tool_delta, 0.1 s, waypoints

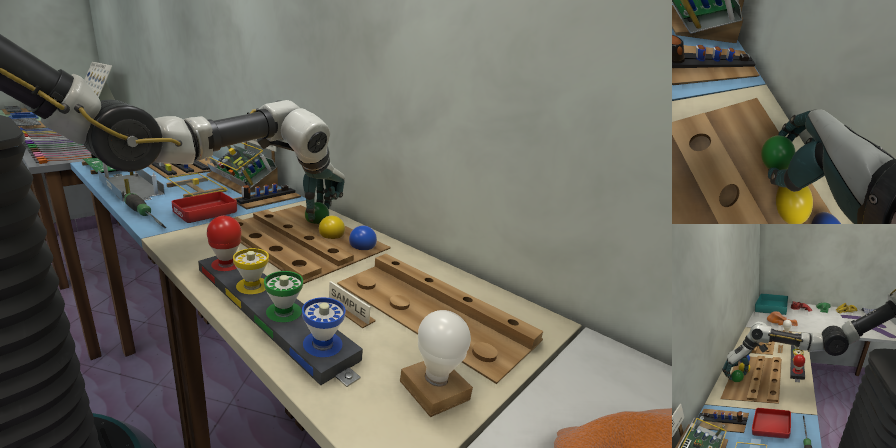R -28 337 876, 0 100 0, 34 0 94, 49, tips 15 15 124, 24 79 125, 6 79 125, -10 40 65, -21 39 58. Base. Camera 372, 2 39 92, 100 -4 0

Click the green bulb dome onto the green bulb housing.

R487453464500500485483t503536490i498480496m499481495r500500496l501501497 B500500500
